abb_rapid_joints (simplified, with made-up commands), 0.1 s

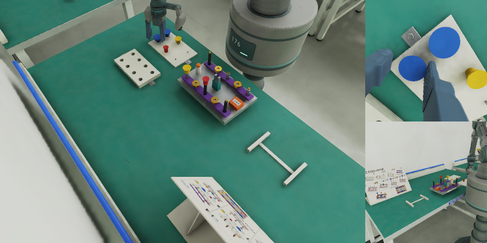R joints 44 47 119 1 13 -80, 362 -315 850, 1 0 -100, -59 81 -1, 52. Torso joints 281. Base. Camera 872 547 1652, -31 -45 -84, -79 61 -3
MoveAbsJ [43.6,47.2,119.0,0.5,13.2,-80.5], v10, fine, tool0;
g_MoveTo 52.1;
Set_torso [281.0];
Set_base [0.0,0.0,0.0];

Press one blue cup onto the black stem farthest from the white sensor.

MoveAbsJ [43.5,47.1,119.0,0.5,13.4,-80.4], v10, fine, tool0;
g_MoveTo 12.1;
Set_base [0.0,-0.2,0.0];
